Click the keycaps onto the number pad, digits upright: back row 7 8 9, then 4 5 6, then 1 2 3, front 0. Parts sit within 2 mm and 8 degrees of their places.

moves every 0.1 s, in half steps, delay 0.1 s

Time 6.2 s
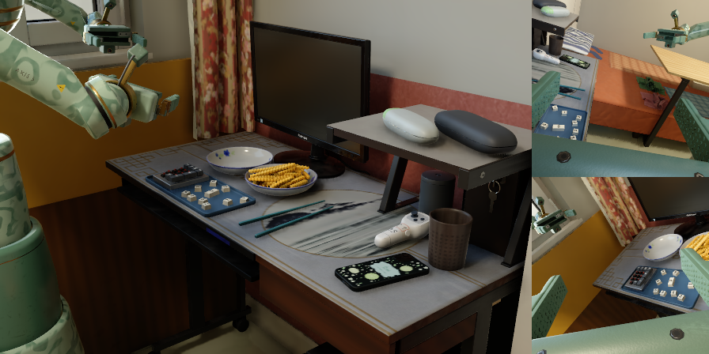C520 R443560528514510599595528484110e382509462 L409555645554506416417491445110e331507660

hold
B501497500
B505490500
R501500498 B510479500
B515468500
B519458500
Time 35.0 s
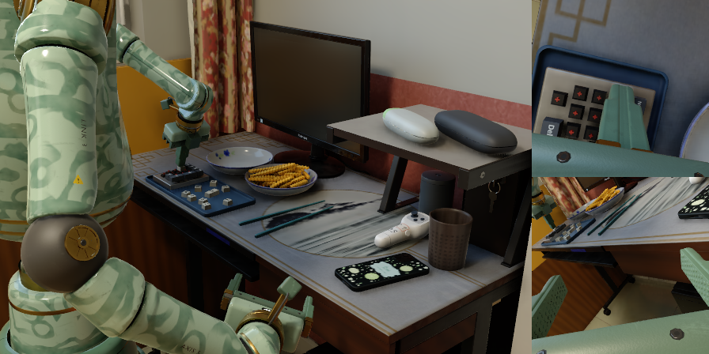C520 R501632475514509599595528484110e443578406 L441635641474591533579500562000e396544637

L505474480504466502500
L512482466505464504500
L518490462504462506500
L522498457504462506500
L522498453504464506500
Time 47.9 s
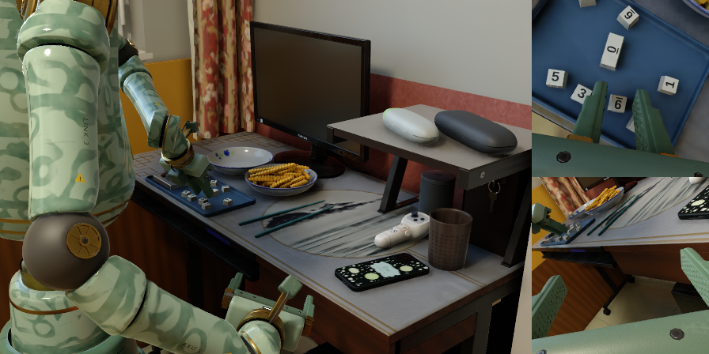C520 R501631475514510599595528484110e443577406 L462637594532583545582500443026e410561626

L498506499
L500502500
hold
hold
L500500500499500502474
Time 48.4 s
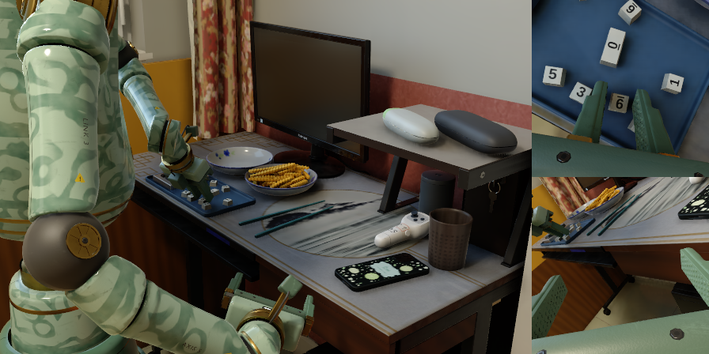C520 R501631475514510599595528484110e443577406 L461639594532583545582500442026e410561625

hold
hold
hold
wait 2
L500482500501492498500
L499464502501484498500
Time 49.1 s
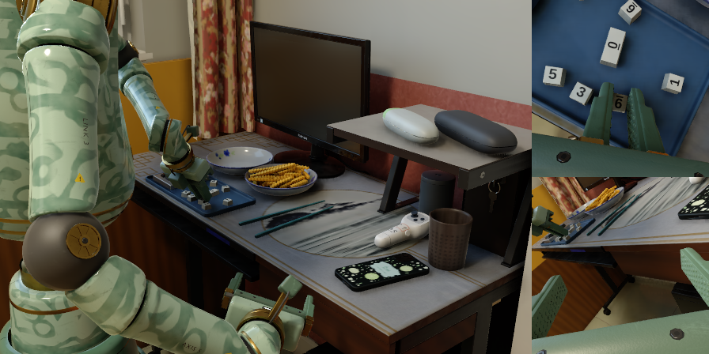C520 R501631475514510599595528484110e443577406 L461639594531584545582500443015e410561625

L496454503500472500500e507496499
L494454508502464501500
L494464513502460501500
L491478518500458500500
L490490522500458500500
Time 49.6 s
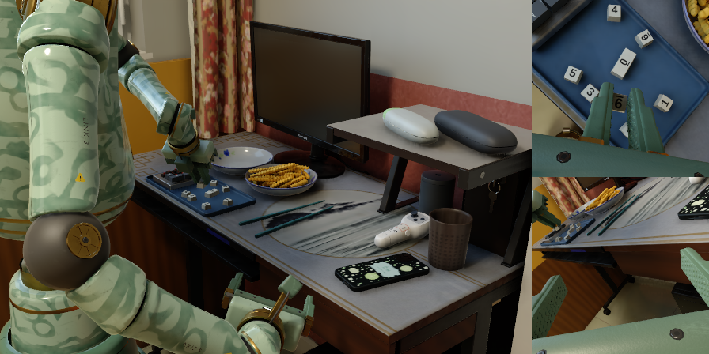C520 R501632475514510599595528484110e443577406 L460629596518583552595500468015e411561625

L490496522500458500500
L490500522500458500500
L490500522500460500500
L490500522500460500500
L490498522502460501500
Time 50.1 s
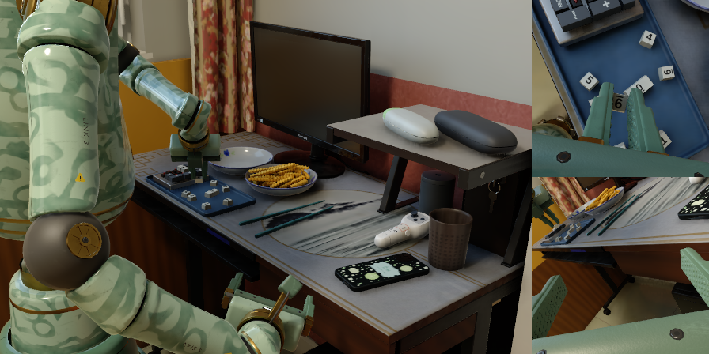C520 R501632475514510599595528484110e443577406 L458628602497584555600500505015e412562624

L491498520502460501500
L491500520500460500500
L490500522498458499500
L490498522500458500500
L490498522500460500500
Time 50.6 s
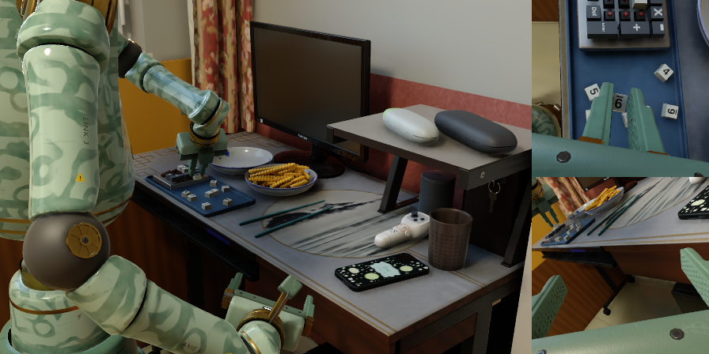C520 R501632475514510599595528484110e443577406 L455628608477584550591500541015e414561624

L491500520500460500500
L491500520500460500500
L491500520500460500500
L491498520500460500500
L491498518500458500500
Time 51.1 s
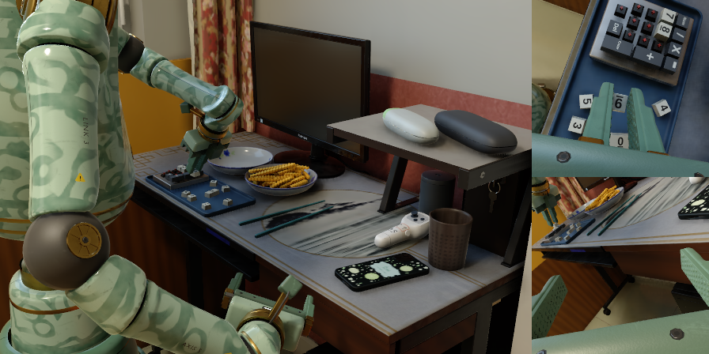C520 R501632475514510599595528484110e443577406 L453628613461583539570500571015e415559625

L491498518500460500500
L491500520500460500500
L491500520500460500500
L492498521500460500500
L493498519501460498500
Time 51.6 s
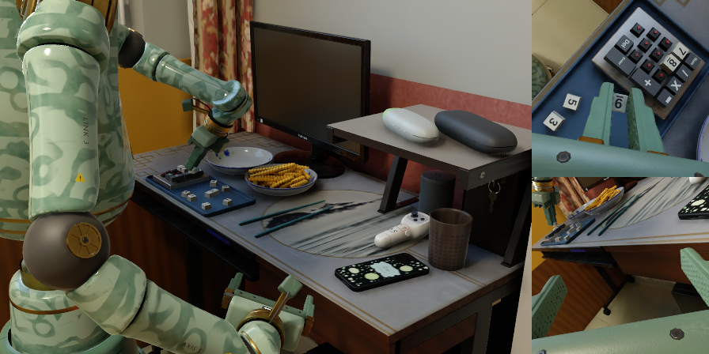C520 R501631475514510599595528484110e443577406 L451628618449583522540500592015e415556627

L491500518501460498500
L491500518500458500500
L492498521500458500500
L493498519500460500500
L491500518500460500500
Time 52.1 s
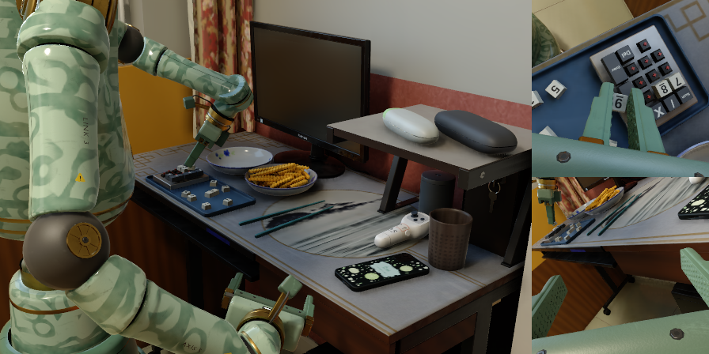C520 R501632475514510599595528484110e443577406 L449628623445583502503500600015e413553629

L491500518500460500500
L492500521501460498500
L493500519501460498500
L493502519500460500500
L494504517500458500500
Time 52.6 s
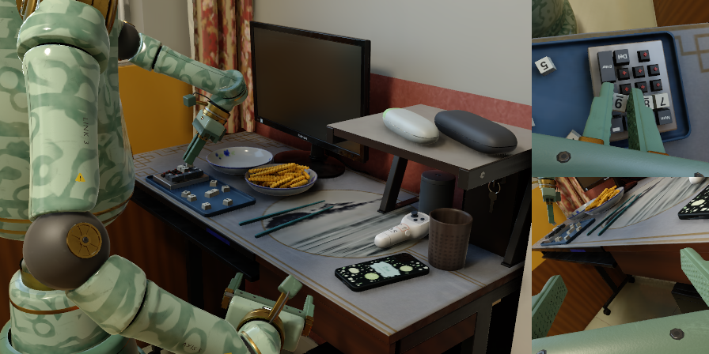C520 R501631475514510599595528484110e443577406 L447628628448583482467500594015e410552631

L495506515500460500500
L497506512500466500500
L497506505500474500500
L499502502501486498500
hold
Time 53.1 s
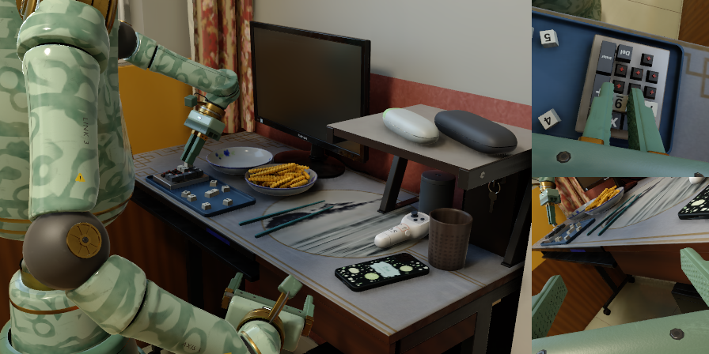C520 R501632475514510599595528484110e443577406 L446630631455583467441500580015e408551632

hold
L500500500500500500500
L500502500
L500510500499500502500
L501516498
L501518498
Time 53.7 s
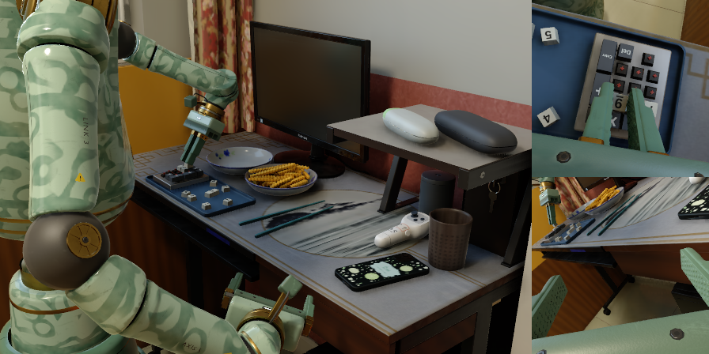C520 R501631475514510599595528484110e443577406 L446631631456583467440500580015e408552632

L501514498500498500500
L498508499
L497504501500500500510
L499500502500500500507
L500500500
